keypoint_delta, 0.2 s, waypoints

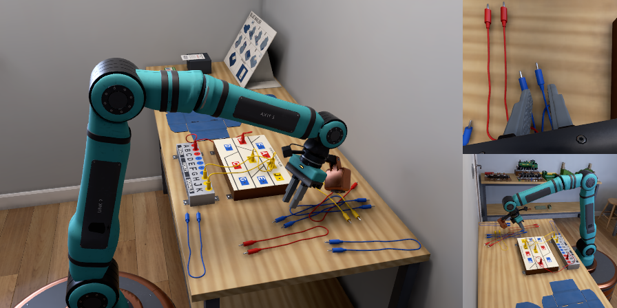R 171 744 1005, -40 89 -22, -49 0 87, 22. Camera 1604, 0 51 86, 100 -1 0

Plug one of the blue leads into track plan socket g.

R487533493499499500499499500
